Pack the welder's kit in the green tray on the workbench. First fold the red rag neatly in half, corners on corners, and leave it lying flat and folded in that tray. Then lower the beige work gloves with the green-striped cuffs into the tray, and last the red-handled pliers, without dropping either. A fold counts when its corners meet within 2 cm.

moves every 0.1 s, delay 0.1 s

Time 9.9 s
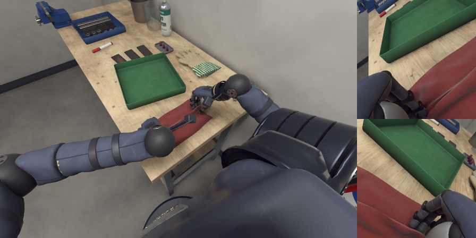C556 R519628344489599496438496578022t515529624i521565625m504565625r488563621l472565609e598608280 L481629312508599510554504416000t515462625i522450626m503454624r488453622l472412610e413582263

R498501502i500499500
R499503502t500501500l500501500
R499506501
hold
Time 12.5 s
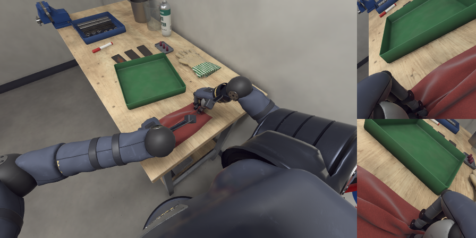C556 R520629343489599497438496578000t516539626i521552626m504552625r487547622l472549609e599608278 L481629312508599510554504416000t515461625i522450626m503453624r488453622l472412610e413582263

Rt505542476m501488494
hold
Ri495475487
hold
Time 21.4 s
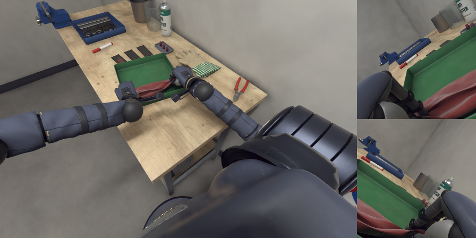C556 R493623382466578552465438570000t517542625i523552626m505550626r487547622l472549609e578620290 L450625360488588546539547421000t515461625i522449626m503454624r488453622l472412610e411559268

R501502498506501502500 L502502499501499501500
R500501499
L499500499500500500500
hold
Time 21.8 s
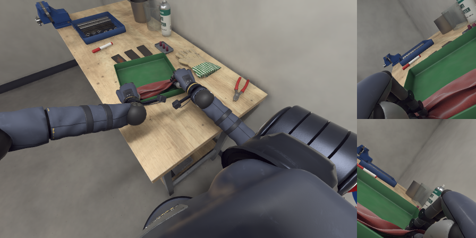C556 R493623381464572560467430564000t517542625i523552626m505550626r487547622l472549609e576623283 L450625359485586548539550423000t515461624i522449626m503454624r488453622l472412610e414556270

L500500500
hold
Ri495475488 Lt505461478i496524488m502508495
R500499499498500499500t502526486i497486493m499497496r499507501l498506501 L500499499498500499500t503473487i498514493m501500498r499495500
R501498499495499498500t499499497i499506499m499512500r499517501l498515502 L500498499496500498500t501498497i499495500m500485502r499486502l500506501e496499498
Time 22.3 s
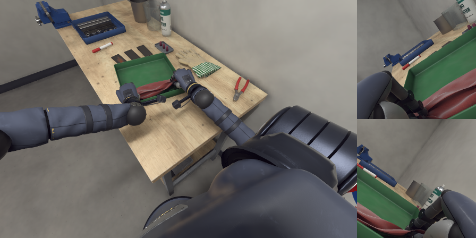C556 R494623381465573559467432565000t516542625i523552626m505550625r487548622l471551609e576623283 L450625359486587547540548422000t516460624i523449626m503453624r488452622l472412610e414556270

R501497499494499498500t498478500i499519500m499523500r500525500l501526500 L500497500495500497500t500516500i498481500m501480502r498477500l501514500e494502497
R501497498494499498500t499474500i499522499r500517499 L500498500495500497500t499522501i497479500m501481501l501510500e492504495
R500497498495499498500t500478501i499518499m500515500r501509499 L500498500495500497500t499521502i498483499m501486500r500490499l500503499
R501498498495500498500i499507499m500506500r501506500l501505499 L500499498495500497500t499516501i499494500m500493500r501495500e495503497
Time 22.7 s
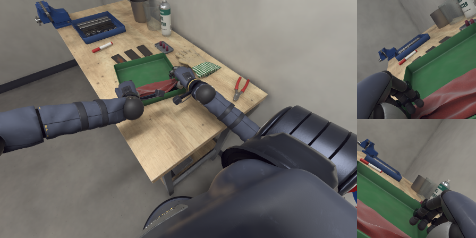C556 R494622380466578552464438570035t515523624i522572626m504572625r487571622l472575610e579620288 L450624359489591541541542419026t515473624i522430626m504432625r486431622l472424610e412557269

R501498497494500498500t500495500 L500498498495501497500t500511500i500499500m500497500l500501499
R501497497494499498500 L501498499495501497500e495505497
R501497498495499498500t500500501 L501497500496500497500
R501496499495500498500t500502501e506490512 L500496499496500497500t500502500e496504497
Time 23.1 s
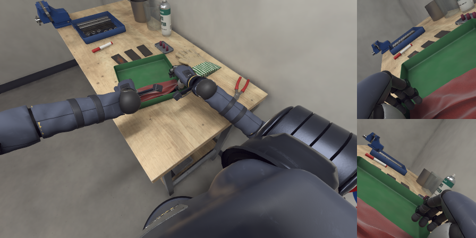C556 R495621379468583545462445574045t515516624i521576625m504576625r488576622l473578609e582617293 L451623358494594534543533416041t515483624i521427626m504427625r487427622l472425609e410557268

R502492498496500499500 L500491497t500501500e495503497
R502488497497499499500t500502500 L499487495499500499500t500499500e494494497
R502484497497499499500 L499483495500501499500t500495500e493487497
R503481497496500499500 L499481496501501499500t500495500
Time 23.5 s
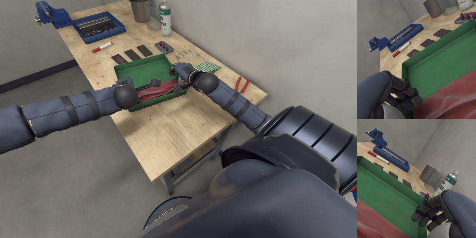C556 R495617378469586540460450577043t515518625i521576625m504576625r488576622l473578609e584612297 L451619357496595531543529415042t515484624i521427626m504427625r487427622l472425609e408557266

R503481498496500498500 L499481495501500499500t500496500
R503482498496500498500 L499481495501500499500
R502484498497500499500 L499482496500500499500
R502486498498499499500 L499485496500500499500t500499500
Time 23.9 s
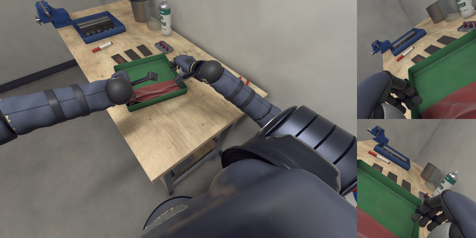C556 R497609377471589535459456580043t515518625i521576625m504576625r488576622l473578609e586607303 L450610355498595532543530415037t515480624i521427626m504427625r487427622l472425609e405552265

R501491499 L500491497
R500497499499500500500
hold
R500500500
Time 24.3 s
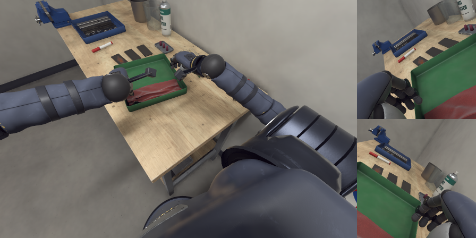C556 R497606376472590533459458581043t515518625i521576625m504576625r488576622l473578609e587605306 L450607354499595532544530415036t515479624i521427626m504427625r487427622l472425609e403549264

hold
L500500500
R501499504500503501500t500492500i500508501m500508500r500509500l500508500 L498499497500501499500
R502498512499507503500t500483500i500516501m500517500r500515500l500513500 L494498492
R503497518499510504500t500476500i500523500m500522500r500523499l500517497 L491496488500501499500
R504497522499512505500t500478498i500521498m500522500r500522499l500515494 L489496486500501498500
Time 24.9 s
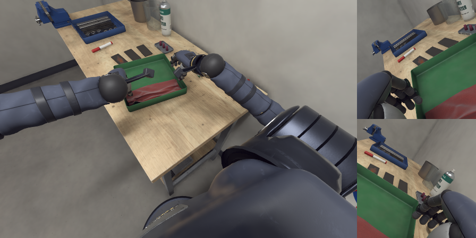C556 R497606379471590533464457583060t515510625i521585626m504584626r488584622l472587609e584606306 L449607352500595532543529415036t515479624i521427626m504427625r487427622l472425609e401549262

R505497524498514506500t500486498l500512494 L489495485500501498500
R505496526498515506500 L488494484500501498500
R505497527498516507500r500502500 L487494483500502498500
R505497527498516507500 L486495481500502498500
